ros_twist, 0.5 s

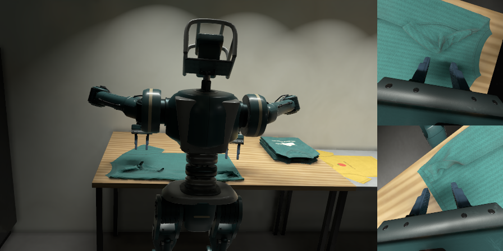R 320 -216 92, -46 8 -89, 32 94 -9, 48. L 388 262 102, -38 0 -92, -1 100 0, 45. Base. Camera -1194 193 695, 95 -11 -28, -9 -99 7

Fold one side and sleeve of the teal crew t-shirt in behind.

right_twist: {linear: {x: -0.034, y: 0.003, z: -0.010}, angular: {x: -0.17, y: -0.17, z: -0.56}}
right_gripper: {position: 0.048}
left_twist: {linear: {x: -0.045, y: -0.003, z: 0.001}, angular: {x: 0.01, y: -0.34, z: 0.00}}
left_gripper: {position: 0.042}
cmd_vel: {linear: {x: 0.000, y: 0.000}, angular: {z: 0.000}}
